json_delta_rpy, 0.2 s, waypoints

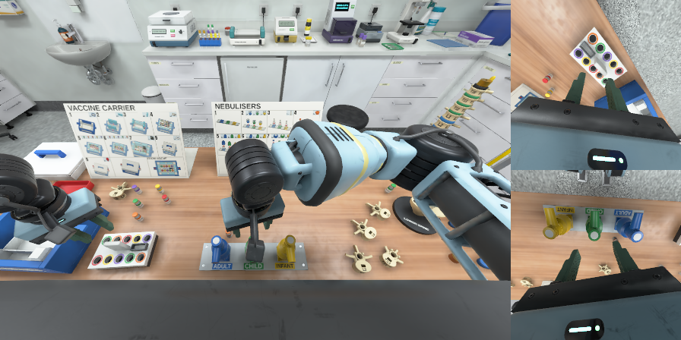R 320 8 198, 0 2 -100, -28 96 2, 60. L 320 389 171, 0 0 -100, -62 79 0, 38. Base. Head 0 50. Camera 169 0 591, 64 0 -77, 0 -100 0

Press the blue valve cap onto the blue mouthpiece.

{"right": {"position": {"x": 7.5, "y": -66.0, "z": 11.9}, "rotation": {"roll": -0.3, "pitch": -0.4, "yaw": 0.0}, "grip": 0.56}, "left": {"position": {"x": 0.2, "y": 0.0, "z": 0.9}, "rotation": {"roll": 0.1, "pitch": 0.0, "yaw": 0.4}}, "base": {"forward": 0.7, "left": 0.3, "turn_left": 0.0}, "head": {"pan": 0.0, "tilt": -0.4}}
